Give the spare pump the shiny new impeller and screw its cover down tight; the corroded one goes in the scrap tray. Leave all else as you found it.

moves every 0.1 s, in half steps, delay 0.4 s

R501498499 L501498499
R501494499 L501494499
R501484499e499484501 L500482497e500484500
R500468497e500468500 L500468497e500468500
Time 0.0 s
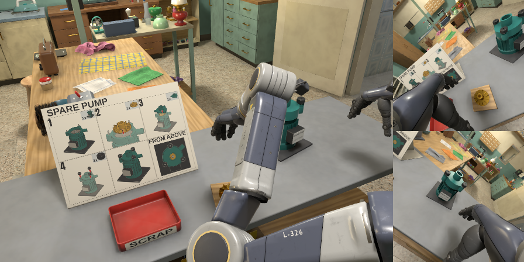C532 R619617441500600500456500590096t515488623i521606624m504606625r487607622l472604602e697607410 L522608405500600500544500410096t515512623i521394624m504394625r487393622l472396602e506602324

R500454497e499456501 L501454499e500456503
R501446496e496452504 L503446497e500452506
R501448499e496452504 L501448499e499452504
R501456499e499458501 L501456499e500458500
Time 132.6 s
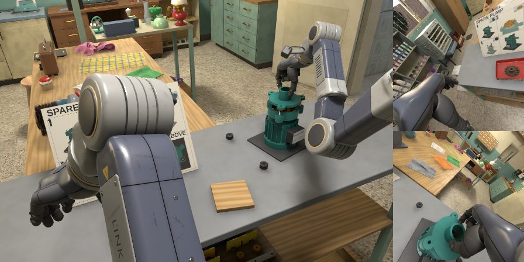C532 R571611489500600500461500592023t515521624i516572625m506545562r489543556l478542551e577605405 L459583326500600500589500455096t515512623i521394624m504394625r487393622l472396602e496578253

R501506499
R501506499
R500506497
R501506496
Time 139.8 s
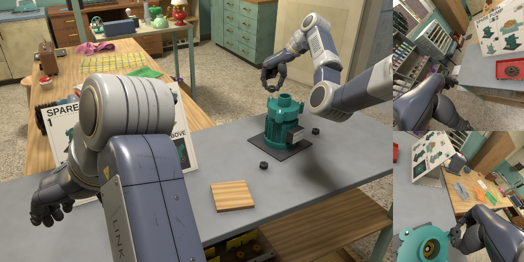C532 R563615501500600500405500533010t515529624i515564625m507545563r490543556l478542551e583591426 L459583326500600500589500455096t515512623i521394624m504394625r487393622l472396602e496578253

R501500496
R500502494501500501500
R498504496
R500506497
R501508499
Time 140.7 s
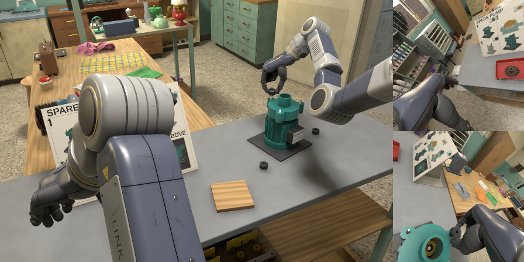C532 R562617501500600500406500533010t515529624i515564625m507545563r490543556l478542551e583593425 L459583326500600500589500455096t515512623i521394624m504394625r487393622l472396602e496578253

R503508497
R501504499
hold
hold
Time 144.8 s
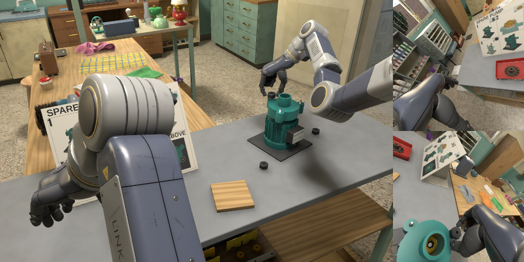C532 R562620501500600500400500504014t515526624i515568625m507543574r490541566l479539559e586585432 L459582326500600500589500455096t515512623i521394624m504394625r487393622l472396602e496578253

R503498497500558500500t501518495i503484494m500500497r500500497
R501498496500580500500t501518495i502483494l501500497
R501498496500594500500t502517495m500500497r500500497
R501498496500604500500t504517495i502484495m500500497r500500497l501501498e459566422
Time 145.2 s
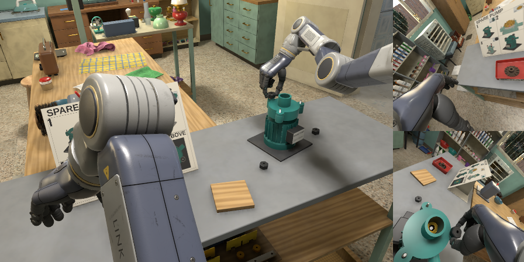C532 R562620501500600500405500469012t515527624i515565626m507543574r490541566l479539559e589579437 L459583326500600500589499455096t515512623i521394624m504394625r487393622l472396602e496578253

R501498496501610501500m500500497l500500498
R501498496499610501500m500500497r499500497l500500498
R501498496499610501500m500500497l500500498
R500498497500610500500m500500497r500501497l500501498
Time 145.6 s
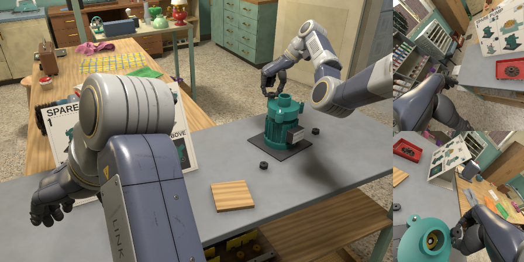C532 R562620501500600500405500531010t513529624i515564625m507543570r491541562l479539556e582595422 L459583326500600500589500455096t515512623i521394624m504394625r487393622l472396602e496578253

R500498497499610499500
R500498497499612499500m500500497r500501498l500501498
R500498497499612499500
R498498496499610499500
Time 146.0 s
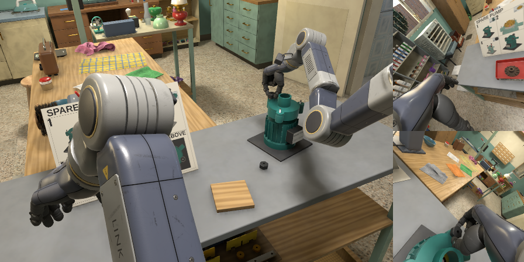C532 R563620501499600500459500591009t514529624i515565625m507543567r490540559l479540554e575602408 L459583326500600500589499455096t515512623i521394624m504394625r487393622l472396602e496578253

R499498499499610499500m500501499r500501499l500501499
R499498499499610499500
R500498497499602499500
R499498499497594497500
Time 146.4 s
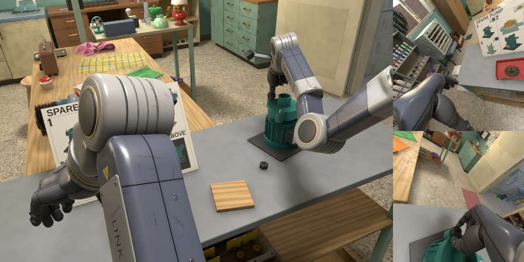C532 R563620500498600500540501592009t515529624i515565625m507543564r490541557l478541552e567598406 L459583326500600500589500455096t515512623i521394624m504394625r487393622l472396602e496578253

R501496499497568497500t501508498i501491498
R501496499499530499500t500499500i500499500
R501496499499486501500t500499500i500502500
R500496497499442501500t500498500i500503500
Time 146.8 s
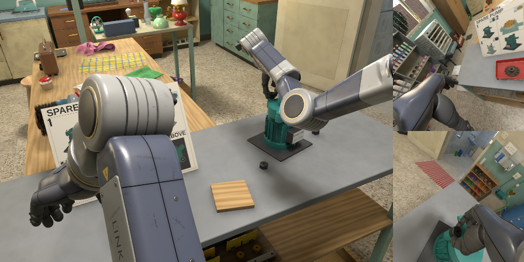C532 R562620500499600501593501536010t515529624i515565625m507544563r490542556l478542551e561582418 L459583326500600500589500455096t515512623i521394624m504394625r487393622l472396602e496578253

R501494496500414500500t500497500i500503500e500574434
R501494496503400500500t500497500
R501494499503394500500t500498500i500501500
R501494499501392499500
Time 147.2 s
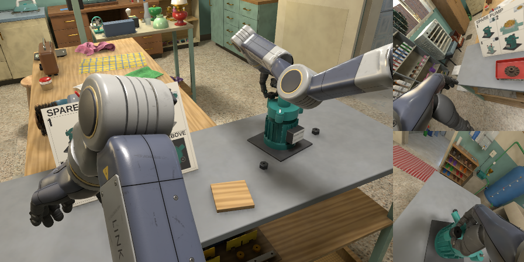C532 R562620501499600500596501527013t514527624i515567626m507544563r490542556l478542551e561583417 L459583326500600500589499455096t515512623i521394624m504394625r487393622l472396602e496578253

R503494500500390500500m500500501r500499501l500499501
R506496500500390500500m500499504r500499502l501498502
R504498498500390500500m500499505
R501500499500390500500m499500506r500501504l501498503
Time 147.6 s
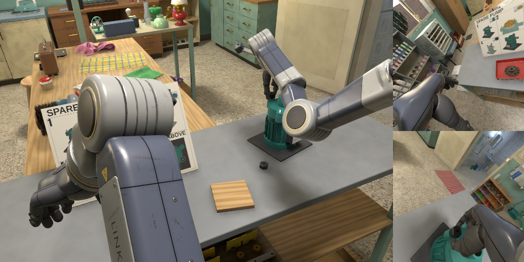C532 R562619500499600500552500586017t514525624i515570626m507544563r490542556l478542551e566598405 L459583326500600500589499455096t515512623i521394624m504394625r487393622l472396602e496578253

R503500500501390501500t501499500m499500506r500500504l500499505
R503500500501390501500r500499503
R503502500499390501500m500499503r499500502
R503504500499390501500m500500502r500500502l500500502
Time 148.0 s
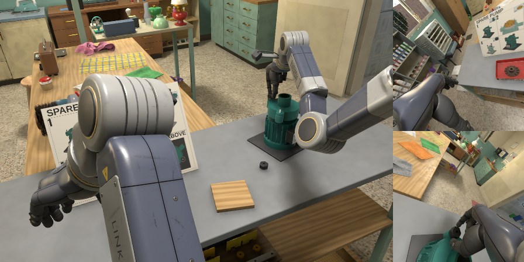C532 R562618500500600499482501598017t514525624i515570626m507543566r490541558l479540552e572601406 L459583326500600500589500455096t515512623i521394624m504394625r487393622l472396602e496578253

R504502498499392501500t500504500i501493499m500501503r500499504l501500502
R503500497499402501500t500509500m500501502r500499504
R503500497500410500500
R503500497500434500500t500498500i500496500l500500501
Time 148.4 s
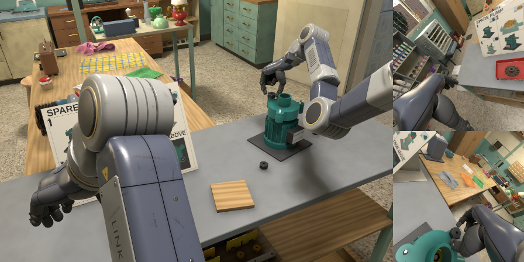C532 R562619501500600500411500545017t515524624i515570626m506543572r490541562l478539557e582593424 L459583326500600500589500455096t515512623i521394624m504394625r487393622l472396602e496578253

R503498497500468500500t499504499i500495499
Rt500510497i502488497m500500497r500500497l500500498
Rt501517495i503484494
Rm500500497l501500497
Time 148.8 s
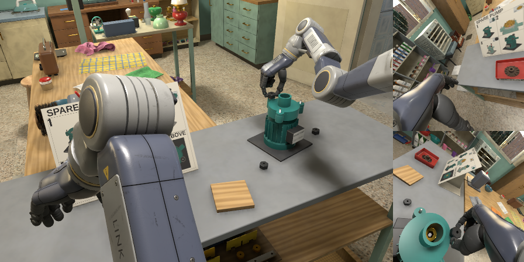C532 R562620501500600500403500476011t516528625i516566625m506544574r490540566l479539559e589578437 L459583326500600500589500455096t515512623i521394624m504394625r487393622l472396602e496578253

Rt501517495i502483494m500500497r500500497l501501497
R501498496500506500500i502483495m500500497r500500497
R501498496500536500500m500500497l501501498
R501498496500568500500m500500497r500500497l500500498e468564450
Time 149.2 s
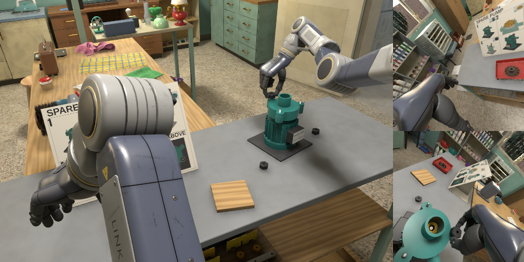C532 R562620501500600500405500468010t516528624i516564625m506544572r490540564l479539558e590577438 L459583326500600500589499455096t515512623i521394624m504394625r487393622l472396602e496578253

R501498496500588500500
R500498497500600500500m500500497r500501497l500500498
R500498497500608500500
R501498496500610500500t504516495m500500497r500501498l500501498
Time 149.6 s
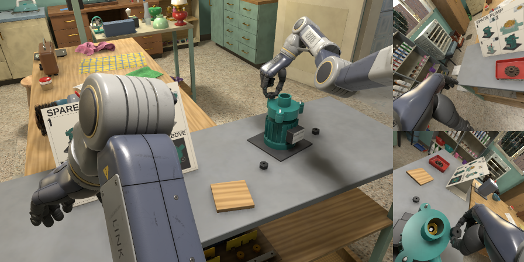C532 R562620501500600500401500487010t514529624i516564625m506544568r490540561l479540555e586585432 L459583326500600500589500455096t515512623i521394624m504394625r487393622l472396602e496578253

R501498496500610500500e462538427
R500498497500610500500
R500498497500610500500m500501499r499501499l500501499
R500498497500610500500
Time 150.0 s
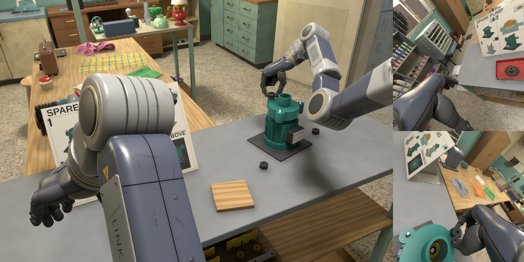C532 R562620501500600500419500559010t513529624i516564625m507544565r490541558l479540553e579599416 L459583326500600500589499455096t515512623i521394624m504394625r487393622l472396602e496578253

R500498497499612499500
R500498497499612499500t504515496r500502499
R500498497499610499500
R499498499499610499500
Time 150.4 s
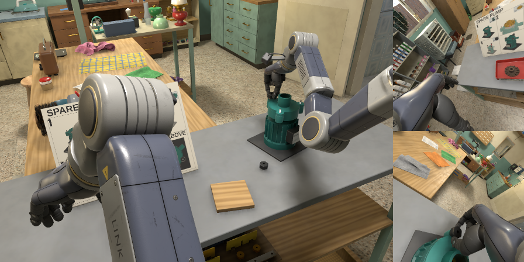C532 R563620501499600500489500599010t514529624i516564625m507544563r490541556l478541551e571602405 L459583326500600500589499455096t515512623i521394624m504394625r487393622l472396602e496578253

R499498499499606499500
R499498499499598499500
R499498499497586500500t502512497i501487496
R500498497497550500500t501504499i500496499
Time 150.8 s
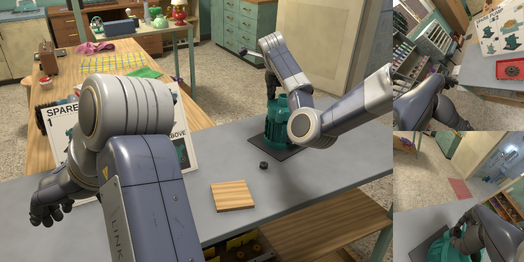C532 R563620501499600500566501575010t516529624i516564625m507545563r490543556l478542551e562592409 L459583326500600500589500455096t515512623i521394624m504394625r487393622l472396602e496578253

R500496497497508500500t500499500i500501500
R500496497499462501500t501498500i501502500
R500496497500426500500t500497500i500503500
R500494497501406499500t500496500i501502500
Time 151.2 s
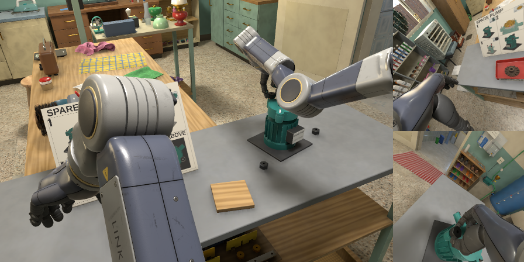C532 R562620501499600501598500517011t515529624i515564625m507545563r490543556l478542551e561578421 L459583326500600500589500455096t515512623i521394624m504394625r487393622l472396602e496578253

R501492499501396499500t500498500
R501494499500392500500t500499500
R504494498500390500500e529544470
R504494498503390500500m500499502r500499502l500499501
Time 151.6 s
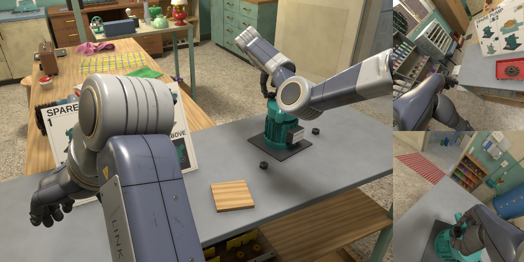C532 R562620500499600500586501550015t515526624i515569626m507545563r490543556l478542551e561590411 L459583326500600500589499455096t515512623i521394624m504394625r487393622l472396602e496578253

R504496498503390500500i499500500
R503498500500390500500m500499505r500498504l501499504
R503500500500392500500t500499500m500500506r500499504l501499503
R503502500500390500500m500500506l501498504
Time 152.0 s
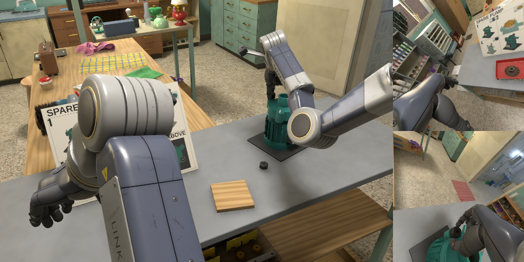C532 R562619500500600499523501597017t515525624i516569626m507545563r490543556l478542551e568600405 L459583326500600500589499455096t515512623i521394624m504394625r487393622l472396602e496578253

R503504500499390501500m500500506l500499505
R504502498499390501500m500499503r500500502
R504502498499390501500i500498499m500500503r500499505l500500503
R504502498500396500500t500509500i500494499l501500502
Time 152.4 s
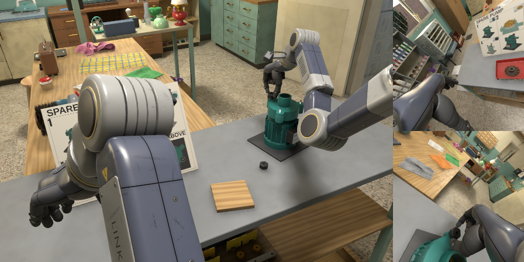C532 R562618500501600500445500583017t515524624i515570626m507544569r490541560l479540554e576599413 L459583326500600500589500455096t515512623i521394624m504394625r487393622l472396602e496578253

R503502497500406500500i500494500
R503500497500420500500t500504500i500496500
R503498497499450501500i499500500
R503498497500484500500t499507498i501494498m500500499r500500499l500500499
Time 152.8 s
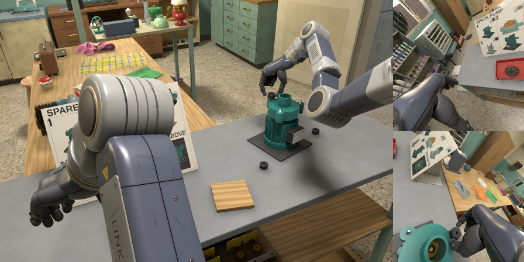C532 R562619501500600500401500516017t515524624i515569625m507543573r490541564l478539559e585588430 L459583326500600500589500455096t515512623i521394624m504394625r487393622l472396602e496578253

R500498497500528500500t500513496i502487496m500500497r500500497l500500497e481526479
R500498497500564500500t500516495i503483495l501500497
R501498496500586500500m500500497r500500497
R501498496500600500500t501517495m500500497r500500497l501501497
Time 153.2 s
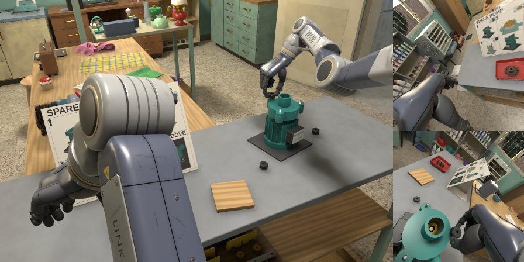C532 R562620501500600500405499468012t516528625i515566626m507544574r490540566l479539560e589577438 L459583326500600500589500455096t515512623i521394624m504394625r487393622l472396602e496578253

R500498497500606500500m500500497
R500498497500610500500t503517495m500500497r500500497
R500498497500610500500m500500497r500500497l500500498e460540423
R500498497500610500500
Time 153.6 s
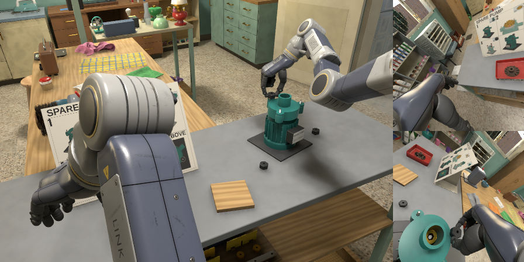C532 R562620501500600500402500518010t514529624i516564625m507544570r490540562l479539557e582592425 L459583326500600500589500455096t515512623i521394624m504394625r487393622l472396602e496578253

R500498497500610500500t505516496m500500497r500501497l500500498
R500498497500612500500
R500498497500612500500
R500498497499610499500m500501498r499501499l500501499
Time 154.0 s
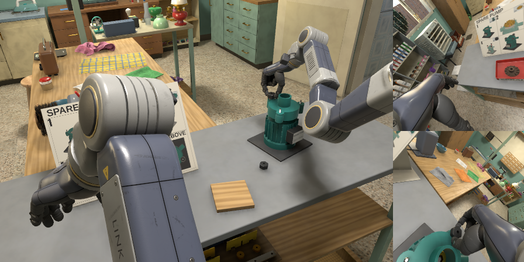C532 R562620500500600499446500584010t513529624i516565625m507544567r490540559l479540554e574601409 L459583326500600500589499455096t515512623i521394624m504394625r487393622l472396602e496578253

R500498497499610499500
R499498499499612499500
R499498499497608497500r500502499l500501499
R501498499497598497500
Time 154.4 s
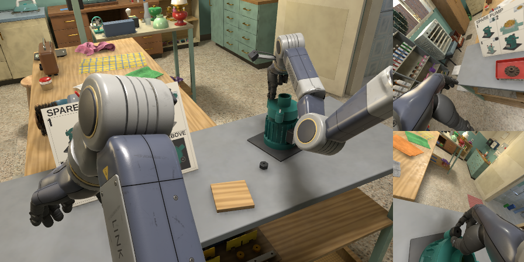C532 R563620500498600500526500596009t515530624i516565625m507544564r490541557l479540552e566599404 L459583326500600500589500455096t515512623i521394624m504394625r487393622l472396602e496578253

R501498499499590499500t502513496i501486496
R501498499499558499500t501506499i501494499r500499500
R501498499499518499500t500499500i500501500l500499501
R503496497499470501500t500498500i501502500
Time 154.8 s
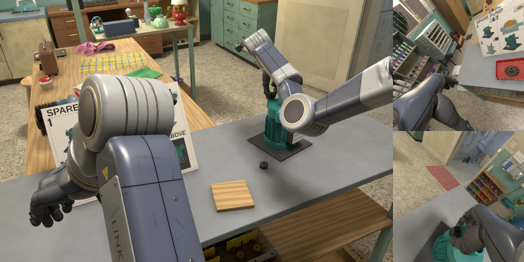C532 R562620500499600500583501555010t515530624i516565625m507545563r490542556l478541551e561589411 L459583326500600500589500455096t515512623i521394624m504394625r487393622l472396602e496578253

R501496496500432503500t500497500i500503500
R501494496500410500500t500497500i500503500
R501494499501398499500
R501494499503392500500e523560447
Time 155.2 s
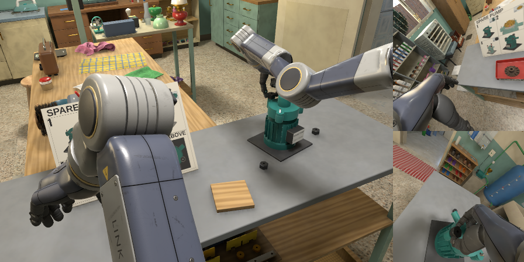C532 R562620501500600500598500519012t515528625i516566626m507545563r490542556l478541551e560580419 L459583326500600500589500455096t515512623i521394624m504394625r487393622l472396602e496578253

R501494499503390500500t500498500m500500502r500499502l501500501
R503494500501390499500m500499506r500499504l500500503
R504498498501390499500l501499503
R504498498500390500500m500500506l500500503
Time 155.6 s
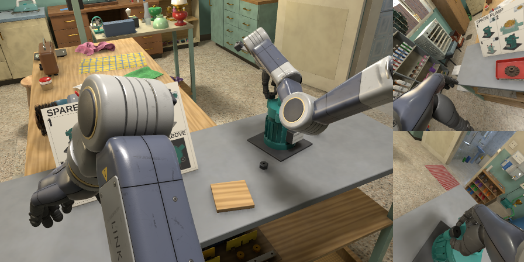C532 R562619500499600499564501577017t515525624i516570626m507545563r490542556l478541552e563595406 L459583326500600500589499455096t515512623i521394624m504394625r487393622l472396602e496578253

R503500500500390500500m499500505r500500502l500500503
R501500501500390500500m499500504r500500502
R503502500499390501500
R504504498499390501500m500500502r500500502l501500502
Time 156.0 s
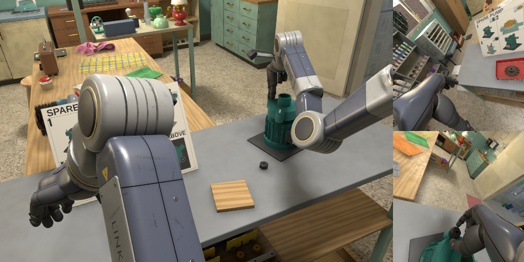C532 R562618500500600500486500599018t515524624i516570626m507544568r490541560l478540554e571600406 L459583326500600500589500455096t515512623i521394624m504394625r487393622l472396602e496578253

R504504498499390501500r500500502
R504502498499394501500t500505500i500494500r500499504l501499503
R503500497499404501500m500500501
R503500497500414500500t500505500
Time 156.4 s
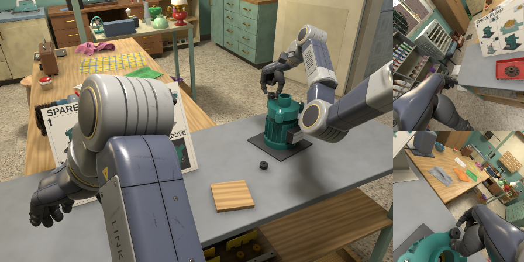C532 R562619501501600500418500558018t515524624i516570626m506544573r490541562l478540557e579595420 L459583326500600500589500455096t515512623i521394624m504394625r487393622l472396602e496578253

R503500497500444500500t499500500i500494500
Rt500505498i500494498l500500499
R501498496500496500500t500512497i501487496m500500497r500500498l500500497
Rt501518495i503483494r500500497l501500497
